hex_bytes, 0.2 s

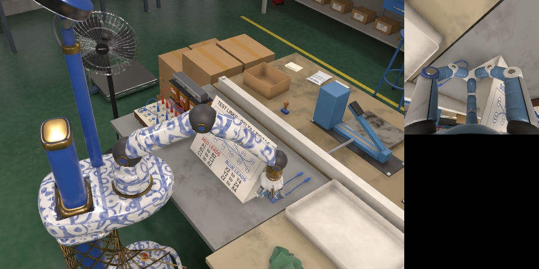R 282 1249 1085, 2 97 23, -83 -11 55, 14, tips 0 -15 133, 13 8 133, -13 7 133. Base. Camera 1359, 1 65 76, 100 -1 0

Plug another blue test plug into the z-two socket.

7047CB8AA800800800E69800800800800800800800800800800800800
